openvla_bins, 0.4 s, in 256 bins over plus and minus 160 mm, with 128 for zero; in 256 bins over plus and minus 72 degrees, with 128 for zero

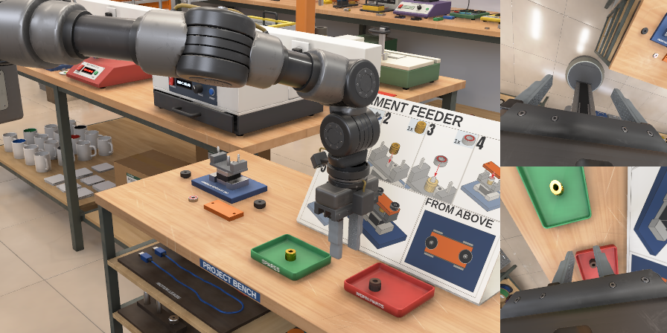R 163 138 1109, 2 93 36, 75 -25 61, 36. L -459 -296 1504, 1 93 36, 73 24 -64, 110. Base. Camera 596, -1 -93 -36

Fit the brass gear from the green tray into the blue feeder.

76 113 165 128 128 128 84 128 128 128 128 128 128 255 128 128 128
